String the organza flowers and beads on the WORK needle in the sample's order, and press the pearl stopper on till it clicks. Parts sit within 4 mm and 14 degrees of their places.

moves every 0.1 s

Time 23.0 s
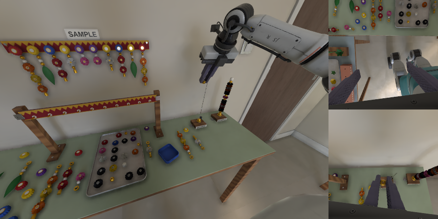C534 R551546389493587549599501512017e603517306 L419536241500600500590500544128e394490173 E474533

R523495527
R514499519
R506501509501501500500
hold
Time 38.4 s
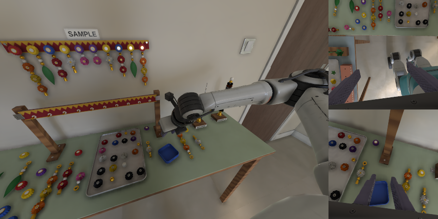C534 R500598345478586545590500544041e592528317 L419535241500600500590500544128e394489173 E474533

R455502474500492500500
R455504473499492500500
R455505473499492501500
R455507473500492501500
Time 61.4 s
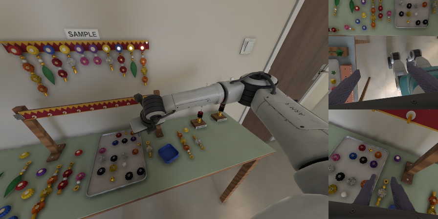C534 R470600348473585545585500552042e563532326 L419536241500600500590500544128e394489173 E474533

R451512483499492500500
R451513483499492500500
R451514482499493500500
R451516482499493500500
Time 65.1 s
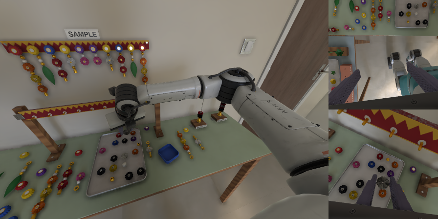C534 R454593345470586541581500559035e548529325 L419536241500600500590500544128e394490173 E474533

R546478520500508500500
R545477521500508500500
R545477521499507499500
R545477520499507499500
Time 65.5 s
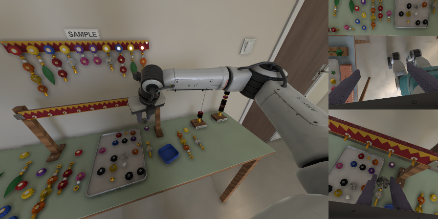C534 R476581355475587543588501548035e566525324 L419536241500600500590500544128e394490173 E474533

R545477520500507499500
R545478520500508500500
R546477521500508500500e531494489
R546477521500507499500e529494488
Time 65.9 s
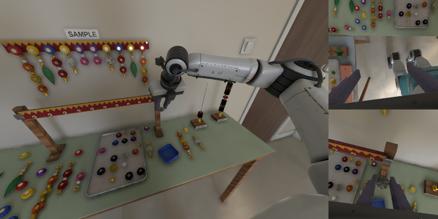C534 R497571364480587546592501538035e582523320 L419536241500600500590500544128e394490173 E474533

R545477520500507499500e526496488
R545477520500508500500e524498488
R545477521500508500500e522498488
R545477521500507499500
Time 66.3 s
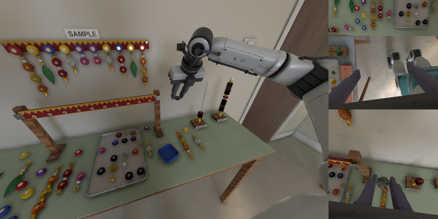C534 R517560373486587548596501528035e593522315 L419535241500600500590500544128e394489173 E474533

R545477520500507499500
R545477520501507500500
R545478521501507500500
R545480523500507499500
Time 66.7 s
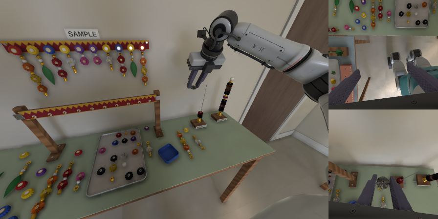C534 R535551381490587549598501519035e600522311 L419535241500600500590500544128e394489173 E474533

R545483525500507499500
R543487528500505500500
R539491529501504500500
R529496524
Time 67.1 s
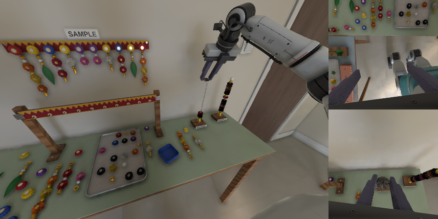C534 R555545395494587549599501510035e601522309 L419535241500600500590500544128e394489173 E474533

R517499517e498496501
R507500509
hold
hold
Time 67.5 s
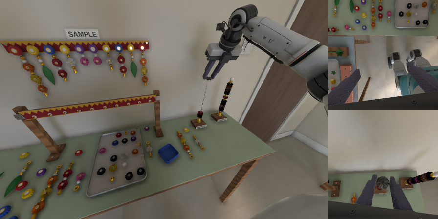C534 R558545398494587550599500511035e601521310 L419536241500600500590500544128e394490173 E474533

hold
R500505500
R500510500
R500513500
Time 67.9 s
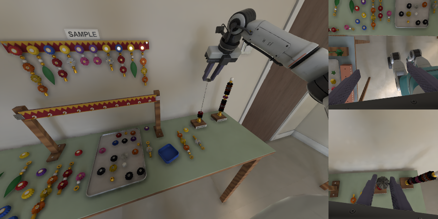C534 R558548398495586550599500510035e601522309 L419536241500600500590500544128e394490173 E474533

R500514500
R500518500
R500524499
R500534499
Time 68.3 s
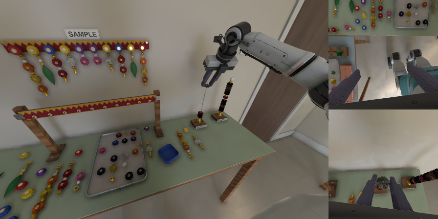C534 R558557398495586550599500510035e604525308 L419536241500600500590500544128e394490173 E474533

R500543500
R500547500499500500500
R500548500
R500548500
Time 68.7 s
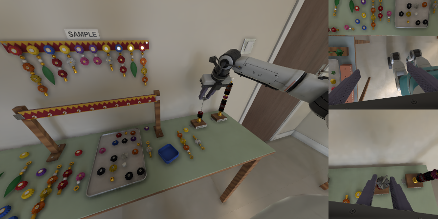C534 R558579398495587550599500510035e608532307 L419536241500600500590500544128e394490173 E474533

R500546499
R501540500
R500533500e501503499
R500524500e500501500
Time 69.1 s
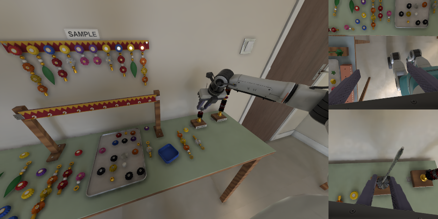C534 R558595398495587550599500510035e609536306 L419535241500600500590500544128e394489173 E474533

R500516500500500500507
R500509500
hold
hold
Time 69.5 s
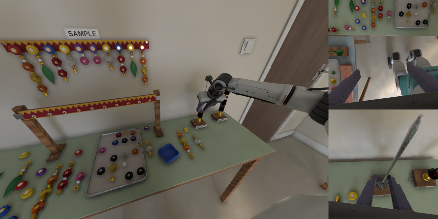C534 R558598398495587550599500510042e609536306 L419535241500600500590500544128e394489173 E474533

hold
hold
R500500500
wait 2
R501500492
R501499483
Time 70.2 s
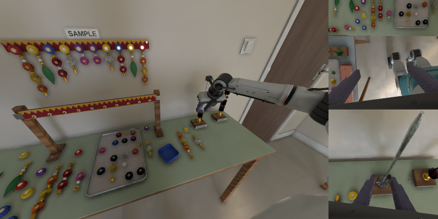C534 R558598396495587550599500510042e610537305 L419535241500600500590500544128e394489173 E474533

R501497470
R499497459
R486496458501498500500
R471495462501497500500
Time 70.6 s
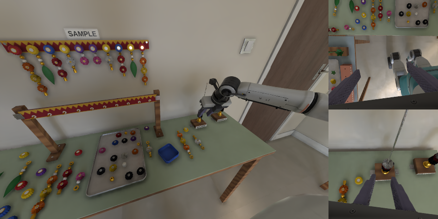C534 R556597381494586551599500512042e617538297 L419535241500600500590500544128e394489173 E474533

R461495467501496500500
R456495472501496500500
R454495477501496501500
R452497480502496501500e478491522
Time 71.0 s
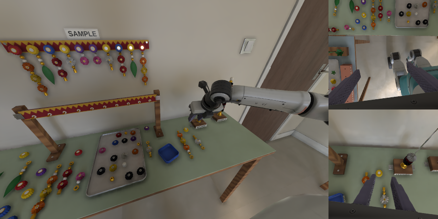C534 R538594368491585552599500517042e613537302 L419535241500600500590500544128e394489173 E474533

R451499482502496500500
R451500485502495500500
R450502488501495501500
R450504490501496501500
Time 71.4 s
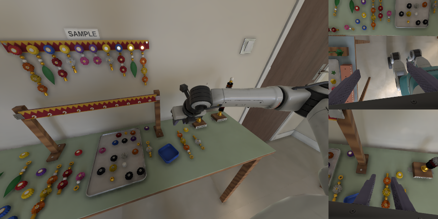C534 R516594361487583554597500524042e599534314 L419535241500600500590500544128e394489173 E474533

R450506493502496501500
R449506495502496501500
R449507497502496501500
R449509500502496501500
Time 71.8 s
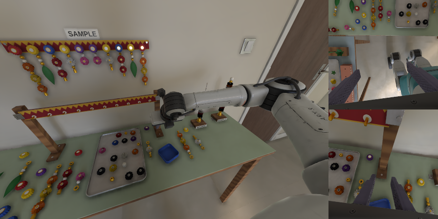C534 R493597358483581556596500529042e579534323 L419535241500600500590500544128e394489173 E474533

R450510502502496501500
R450511504502496501500e455502507
R450512505502496501500e457504505
R451511507502496501500
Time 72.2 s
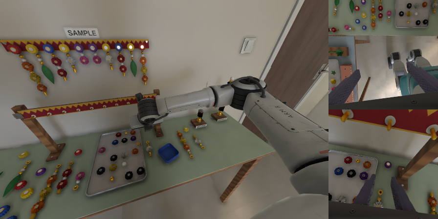C534 R473601360480580557594499534042e558536327 L419535241500600500590500544128e394488173 E474533

R452513508501496501500
R452516510501496501500
R452515511502496502500
R453514512502496501500
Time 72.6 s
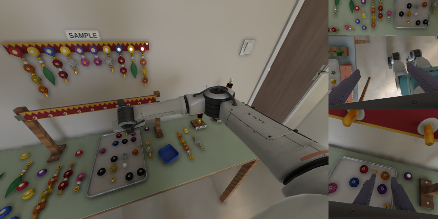C534 R449610363476579557592500539042e539543325 L419537241500600500590500544128e394490173 E474533

R455514512502497501500
R458514511502497501500
R469510509
R481506507501498501500
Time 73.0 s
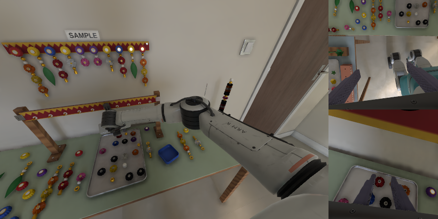C534 R431616368473577557590500543042e522548318 L419537241500600500590500544128e394490173 E474533

R491502504
hold
R500500501
hold
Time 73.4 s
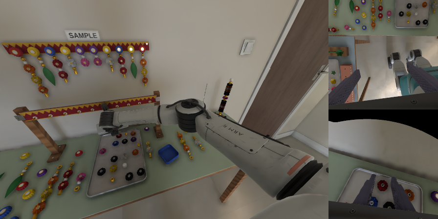C534 R428617369472577558590500544042e520549317 L419537241500600500590500544128e394490173 E474533

R501502501
R501509500
R500517500
R500518500
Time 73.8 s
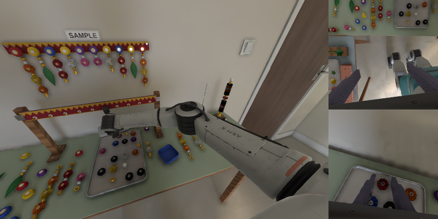C534 R428620369472577557590500544042e519551316 L419537241500600500590500544128e394490173 E474533

R500515500500500500497
R500509500
hold
R500501500
